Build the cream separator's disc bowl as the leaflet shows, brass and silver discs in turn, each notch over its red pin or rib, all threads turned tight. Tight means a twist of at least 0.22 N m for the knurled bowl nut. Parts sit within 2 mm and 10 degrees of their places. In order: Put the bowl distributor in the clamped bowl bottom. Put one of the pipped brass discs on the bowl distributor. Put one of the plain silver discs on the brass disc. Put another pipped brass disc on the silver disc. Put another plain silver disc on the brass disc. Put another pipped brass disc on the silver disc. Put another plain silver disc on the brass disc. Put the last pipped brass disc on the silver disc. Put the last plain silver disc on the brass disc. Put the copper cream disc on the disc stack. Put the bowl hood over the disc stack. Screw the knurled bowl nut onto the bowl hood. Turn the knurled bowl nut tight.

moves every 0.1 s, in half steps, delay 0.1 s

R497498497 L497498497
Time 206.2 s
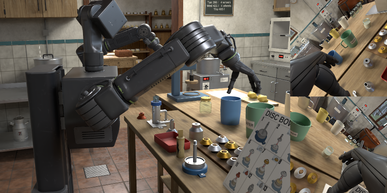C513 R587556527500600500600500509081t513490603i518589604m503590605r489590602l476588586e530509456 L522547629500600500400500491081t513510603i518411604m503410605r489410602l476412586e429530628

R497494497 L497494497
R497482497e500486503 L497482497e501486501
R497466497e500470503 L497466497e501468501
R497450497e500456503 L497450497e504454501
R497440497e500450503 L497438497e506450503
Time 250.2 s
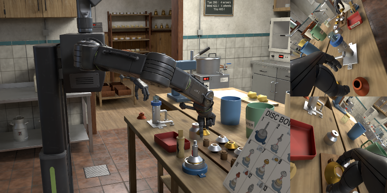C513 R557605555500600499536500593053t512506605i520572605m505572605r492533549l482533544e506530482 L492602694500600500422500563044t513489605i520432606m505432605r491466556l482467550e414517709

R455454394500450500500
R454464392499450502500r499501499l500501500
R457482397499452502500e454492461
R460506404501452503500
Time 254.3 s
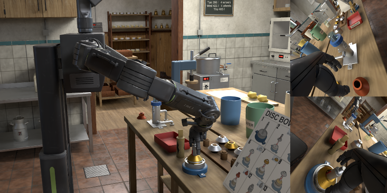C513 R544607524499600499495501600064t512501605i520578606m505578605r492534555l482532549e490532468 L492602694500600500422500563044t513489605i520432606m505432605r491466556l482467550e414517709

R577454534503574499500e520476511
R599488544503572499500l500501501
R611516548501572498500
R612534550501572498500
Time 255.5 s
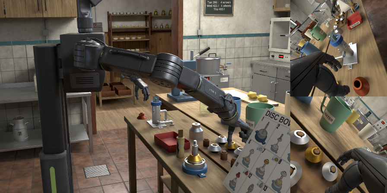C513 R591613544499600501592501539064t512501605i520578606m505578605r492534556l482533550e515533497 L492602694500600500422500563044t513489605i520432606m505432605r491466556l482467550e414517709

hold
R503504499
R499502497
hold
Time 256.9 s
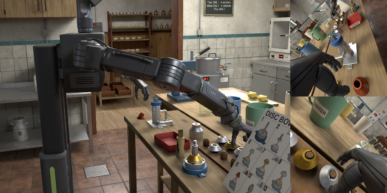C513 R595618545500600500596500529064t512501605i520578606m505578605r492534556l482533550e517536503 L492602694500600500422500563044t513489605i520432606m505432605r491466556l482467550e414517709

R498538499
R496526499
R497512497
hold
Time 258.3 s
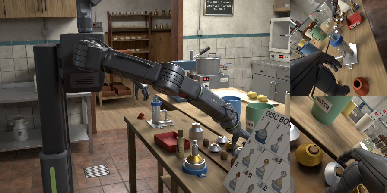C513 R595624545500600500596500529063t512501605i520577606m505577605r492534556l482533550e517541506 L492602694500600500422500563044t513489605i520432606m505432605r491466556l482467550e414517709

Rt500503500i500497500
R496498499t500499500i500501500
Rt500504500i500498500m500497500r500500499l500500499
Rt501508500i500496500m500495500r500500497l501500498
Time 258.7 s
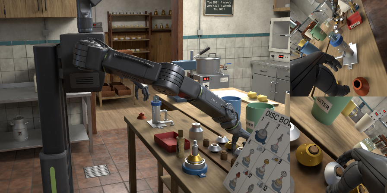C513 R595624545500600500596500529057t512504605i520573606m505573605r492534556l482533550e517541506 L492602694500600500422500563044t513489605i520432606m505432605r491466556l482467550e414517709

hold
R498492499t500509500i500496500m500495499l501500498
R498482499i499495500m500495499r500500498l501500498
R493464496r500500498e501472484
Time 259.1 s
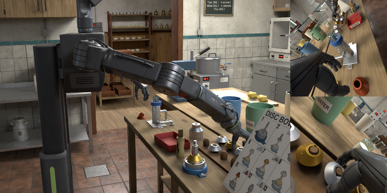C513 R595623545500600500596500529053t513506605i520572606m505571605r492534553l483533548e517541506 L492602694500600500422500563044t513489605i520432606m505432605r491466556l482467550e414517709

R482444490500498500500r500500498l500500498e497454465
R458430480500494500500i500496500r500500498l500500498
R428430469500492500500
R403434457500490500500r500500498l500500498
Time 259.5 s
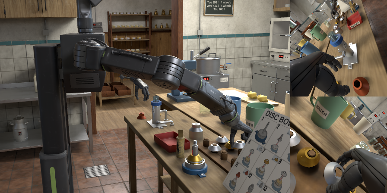C513 R591614544500600500595500530053t512505605i520571606m505571605r492534551l482533545e517534500 L492602695500600500422500563044t513489605i520432606m505432605r491466556l482467550e414517709

R388438452500490500500
R382442450502490501500
R382444450501490503500r500501498l500501499e417464400
R380448449501488503500e412470409
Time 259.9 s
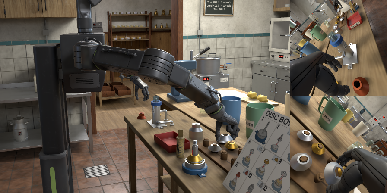C513 R574604536501600500594499535053t512505605i520571606m505571605r492534549l482533544e506527482 L492602694500600500422500563044t513489605i520432606m505432605r491466556l482467550e414517709

R380452449499488502500e404476415
R380470449499488502500e401492424
R384494450501490503500e402502435
R406524460501490503500
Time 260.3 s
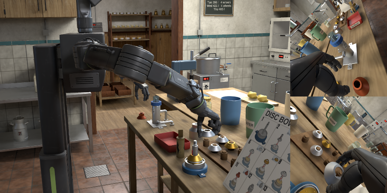C513 R554597528501600500591499541053t512505605i520571606m505571605r492534548l482534543e490523467 L492602694500600500422500563044t513489605i520432606m505432605r491466556l482467550e414517709

R439548475501492503500
R468552487499492502500
hold
R494516498
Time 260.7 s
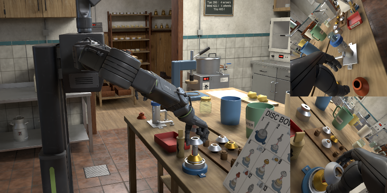C513 R544604524500600500589500546053t512505605i520571606m505571605r492534548l482534543e481525461 L492602694500600500422500563044t513489605i520432606m505432605r491466556l482467550e414517709

hold
hold
R496498499
R498500499
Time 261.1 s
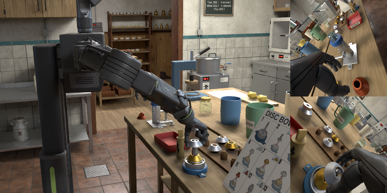C513 R544605524500600500589500546053t512505605i520571606m505571605r492534548l482534543e481526462 L492602694500600500422500563044t513489605i520432606m505432605r491466556l482467550e414517709

R501512498502500501500
R503524499
R501532498504500501500
R499536497502502501500
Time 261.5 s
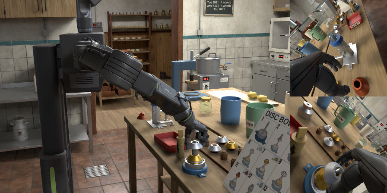C513 R544608524500600500589500546053t512505605i520571606m505571605r492534548l482534543e482526462 L492602694500600500422500563044t513489605i520432606m505432605r491466556l482467550e414517709

R498536499
R498536499
R498534499500500500500
R496534499
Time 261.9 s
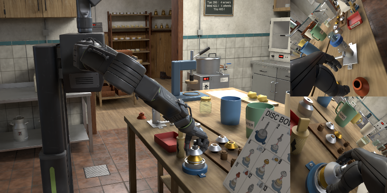C513 R544614524499600501589500546053t512505605i520571606m505571605r492534548l482534543e484529463 L492602694500600500422500563044t513489605i520432606m505432605r491466556l482467550e414517709

R496524499
R498512499
hold
hold
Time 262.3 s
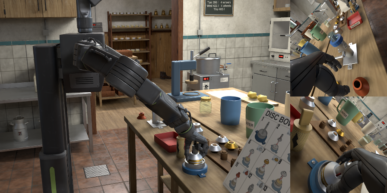C513 R544618524499600501589500546053t512505605i520571606m505571605r492534548l482534543e485531464 L492602694500600500422500563044t513489605i520432606m505432605r491466556l482467550e414517709

hold
hold
hold
R500498500
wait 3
Rt501507500i499497500m500496500r500501500l500501500
Rt500502500i500499500m500499500
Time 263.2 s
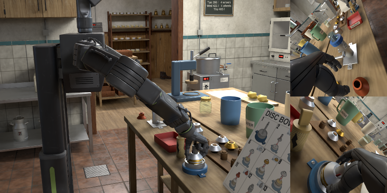C513 R544618524499600501589500546053t512505605i520571606m505571605r492534548l482534543e485531464 L492602694500600500422500563044t513489605i520432606m505432605r491466556l482467550e414517709

Rt500499500i500501500m500501500r500499500l500499500
Rt500499500i500501500m500501500r500499500l500499500
Rt500498500i500502500m500502500
Rt500498500i500503500m500503500
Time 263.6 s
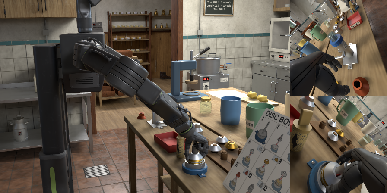C513 R544618524499600501589500546056t512504605i520572606m505572605r492534548l482534543e485531464 L492602694500600500422500563044t513489605i520432606m505432605r491466556l482467550e414517709

Rt500497500i500504500m500504500
Ri500504500m500505500r500500503l500500501
Ri500503500r500499503l501499504
Rr500500506
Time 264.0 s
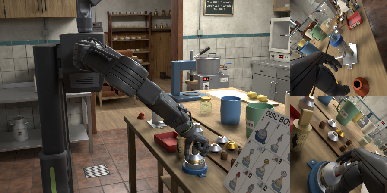C513 R544618524499600501589500546063t512501605i520577606m505577605r492534549l481534544e485531464 L492602694500600500422500563044t513489605i520432606m505432605r491466556l482467550e414517709

hold
R498498499
R498492499r500500502l500500501
R498466499500508500500l500500501
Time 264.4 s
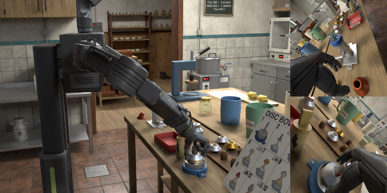C513 R544617524499600501589500546065t512501605i520578606m505578605r492534554l482533547e485531464 L492602694500600500422500563044t513489605i520432606m505432605r491466556l482467550e414517709

R498434499498518499500l500500501
R501404503498530499500l500500501e480468485
R509390510498538499500l500500502e492468493
R533408532498542499500e534474518
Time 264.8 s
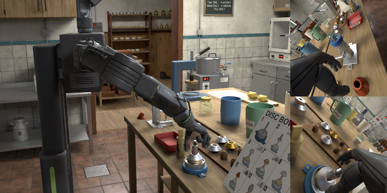C513 R545606524500600501594500535065t512501605i520578606m505578605r492534555l482533548e483528462 L492602694500600500422500563044t513489605i520432606m505432605r491466556l482467550e414517709

R562442555498542499500e578486550
R585482575498542499500
R594512584501542498500
R593532586501542498500
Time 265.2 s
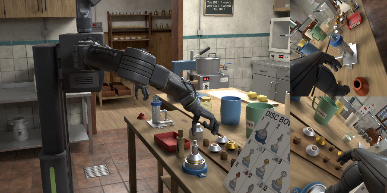C513 R555597533499600500599501511065t512501605i520578606m505578605r492534555l482533550e492525468 L492602694500600500422500563044t513489605i520432606m505432605r491466556l482467550e414517709

R591542586501540498500
R591548586501540498500e591536630
R591552586501540498500
R592552584499540497500
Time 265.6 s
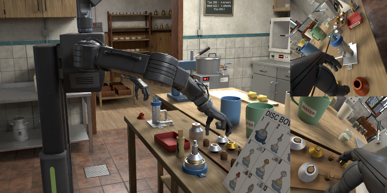C513 R572604547499600500599501488065t512501605i520578606m505578605r492534555l482533550e510530487 L492602694500600500422500563044t513489605i520432606m505432605r491466556l482467550e414517709

R591552581499540497500
R576552570501536498500
R556550555501530498500
R532534532501520498500
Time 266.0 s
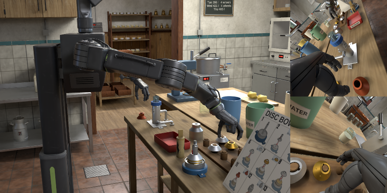C513 R586613560499600500594501466065t512501605i520578606m505578605r492534555l482533550e520538511 L492602695500600500422500563044t513489605i520432606m505432605r491466556l482467550e414517709

hold
R504506501
hold
hold
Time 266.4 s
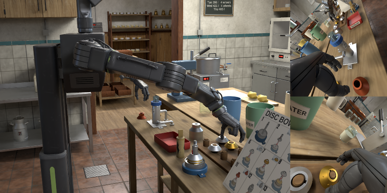C513 R589616563500600500591500460065t512501605i520578606m505578605r492534555l482533550e520542520 L492602694500600500422500563044t513489605i520432606m505432605r491466556l482467550e414517709

hold
hold
R499514497
R499528496
R499538497
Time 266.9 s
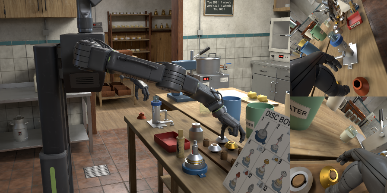C513 R590617563500600500592500460065t512501605i520578606m505578605r492534555l482533550e520543521 L492602695500600500422500563044t513489605i520432606m505432605r491466556l482467550e414517709

R499538497
R497526497
hold
hold
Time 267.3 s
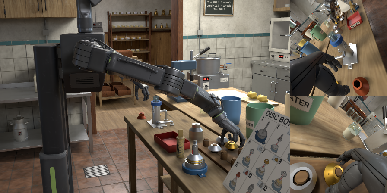C513 R590623563500600500592500460065t512501605i520578606m505578605r492534555l482533550e519546523 L492602694500600500422500563044t513489605i520432606m505432605r491466556l482467550e414517709

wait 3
Rt500501500i500498500m500497500
Rt500504500i500496500m500495500
hold
Ri500496500m500496500
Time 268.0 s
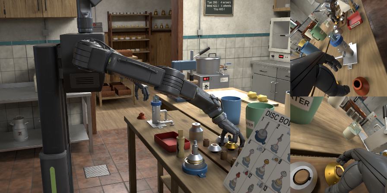C513 R590624563500600500592500460062t512502605i520576606m505576605r492534555l482533550e519547523 L492602694500600500422500563044t513489605i520432606m505432605r491466556l482467550e414517709

Rt500501500i500501500m500499500
Rt500504500i500499500m500497500
Rt501509500i499496500m500495499r500500498l501500498
hold
Rt500508500m500495499r500500497
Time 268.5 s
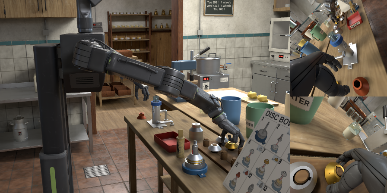C513 R590624563500600500592500460054t513506605i520572606m505572605r492534554l482533549e519547523 L492602694500600500422500563044t513489605i520432606m505432605r491466556l482467550e414517709

R498488499t500509500i500496500m500494500l500500498
R499476497500496500500r500500498e504482493
R495462496500482500500r500500498l500500498e506470470
R492454491500462500500e505460449
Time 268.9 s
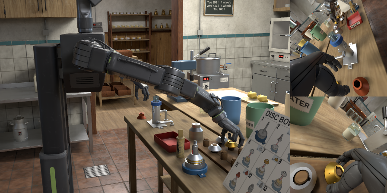C513 R590622563500600500592500461053t513506605i520572606m505571606r492534552l482533547e520546523 L492602694500600500422500563044t513489605i520432606m505432605r491466556l482467550e414517709

R481452481500444500500m500495499r499500498l501501498e496456418
R470450471502430501500e490454404
R456456460502424501500r500500498l500500498e476454389
R448460453502420501500e469454390
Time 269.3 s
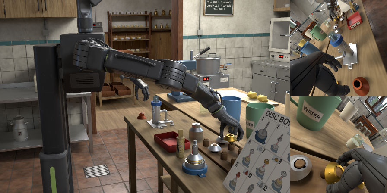C513 R587614560500600499600500492053t513506605i520572606m505571605r492534550l483534545e519539511 L492602694500600500422500563044t513489605i520432606m505432605r491466556l482467550e414517709

R441466450500420500500e463458397
R439468448500418500500e461452409
R438468447502418501500r499501499l500501499e463446422
R440468446501418503500e464444433
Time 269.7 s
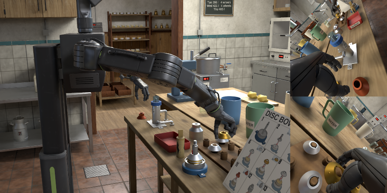C513 R577608552500600499592500538053t513506605i520572606m505571605r492533548l482533544e514531493 L492602694500600500422500563044t513489605i520432606m505432605r491466556l482467550e414517709

R440468446501420503500e457462435
R442468447502422501500e450488435
R441466449503420499500t499509499r500501500l500501500e447512438
R441466449503418499500e449522445
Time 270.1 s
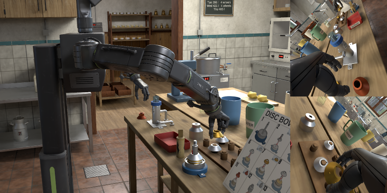C513 R567603544500600499566501575053t513506605i520572606m505571605r491534548l482534543e506524482 L492602694500600500422500563044t513489605i520432606m505432605r491466556l482467550e414517709

R439466448502418501500e456520456
R439468448504418501500t500507500i500497500m500496499r500501499e465518467
R438474447504418501500t500505501i500498500m500497500r500501500e469512473
R438480447502418501500t501504501i500499500r500500501l501500501
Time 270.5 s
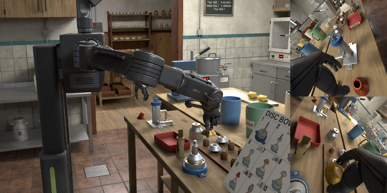C513 R558598535501600499525501597053t512506604i520572606m505571605r491535547l482535543e498527473 L492602694500600500422500563044t513489605i520432606m505432605r491466556l482467550e414517709

R439490448502418501500t501503500i500500499m500498500r500500503l501499502
R443500451499418502500t501507500i500498500m500496499
R451518458499418502500t500509499i500497500m500495499r500500501e515508513
R463532466499420502500r500500499l500500499e526510523
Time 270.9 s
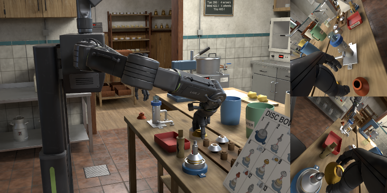C513 R548597527501600500478500598054t512506605i520572605m505571605r492535550l482534545e495529470 L492602694500600500422500563044t513489605i520432606m505432605r491466556l482467550e414517709

R477542480499428502500t500509499i499496500m500495499r500501498e538514536
R487544489499440502500t500507500e540518539
R495530496499462502500t500505500i500498500m500496500r500500499
Rt500504500i500499500m500497500r500499501l500500501
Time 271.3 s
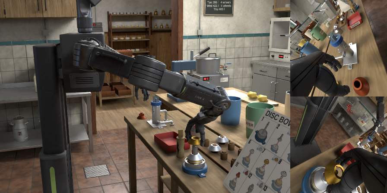C513 R544604524500600500442500582053t512506604i520572605m505571605r492536548l482534544e499531475 L492602694500600500422500563044t513489605i520432606m505432605r491466556l482467550e414516709

R496506499500494500500t500503500r500499502l500500502
Rm500498500r500499503
Rt500502500i500499500r500499503l501499502
Ri499500500l501499502
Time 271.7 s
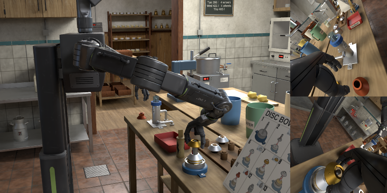C513 R544605524500600500438500579054t512505604i520572605m505572605r492535550l482534546e501532476 L492602694500600500422500563044t513489605i520432606m505432605r491466556l482467550e414517709

R499506497t500502500i500501500r500500502l500499502
R498522499503500499500r500500502l500500502
R498536499i500499500
R498542499t500503500
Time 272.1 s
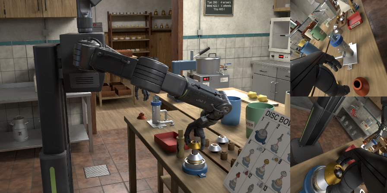C513 R544607524500600501438500579055t512505604i520573605m505572606r492534553l482533548e501532477 L492602694500600500422500563044t513489605i520432606m505432605r491466556l482467550e414517709

R499544497t500504500i500498500
R499544497r500500499l500500499
R498536499t500503500i500499500
hold
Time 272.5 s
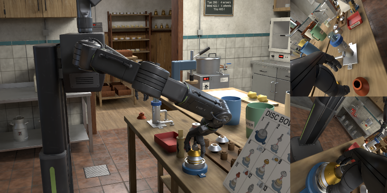C513 R544615524500600501438499579054t512505604i520572605m505572606r492534553l482533548e502536479 L492602694500600500422500563044t513489605i520432606m505432605r491466556l482467550e414517709

Rt500502500
Rr500500501l500500501
hold
Rt501502500
Rt500501500m500499500
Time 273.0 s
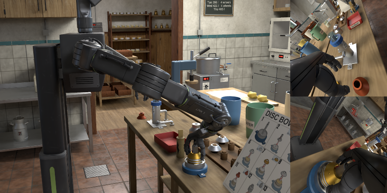C513 R544617524501600501438500579055t512505604i520572605m505572606r492534553l482533548e502538479 L492602694500600500422500563044t513489605i520432606m505432605r491466556l482467550e414517709

Ri500499500
Rt499500500i500501500m500501500
Rt500499500i500502500m500502500
Rt500498500i500503500m500503500
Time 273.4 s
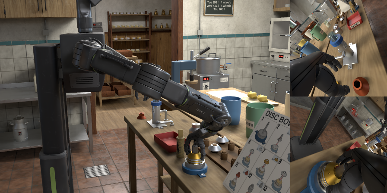C513 R544617524501600501438500579056t512504604i520572605m505572606r492534554l482533548e502538479 L492602694500600500422500563044t513489605i520432606m505432605r491466556l482467550e414517709

Rt500496500i500504500m500504500
Ri500504500m500505500r500500501l500500501
Ri500503500
Rr500500501
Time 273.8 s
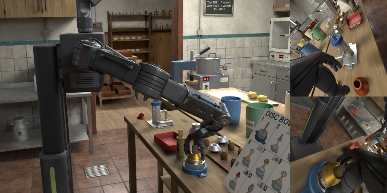C513 R544617524501600501438500579064t512501604i520577605m505577606r492534554l482533549e502538479 L492602694500600500422500563044t513489605i520432606m505432605r491466556l482467550e414517709

Rr500500501l501500501
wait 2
R498494499500502500500
R498470499500518500500
R498442499500536500500
R498414499500556500500e457452447
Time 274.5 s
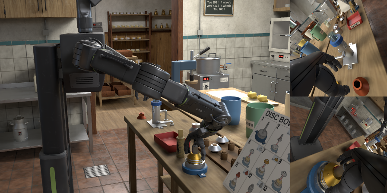C513 R544615524500600501440500580065t512500604i520578605m505578606r492534555l482533550e502537479 L492602694500600500422500563044t513489605i520432606m505432605r491466556l482467550e414517709

R501402504499568502500
R513412523499574502500
R529436546499578502500
R547466568500578500500
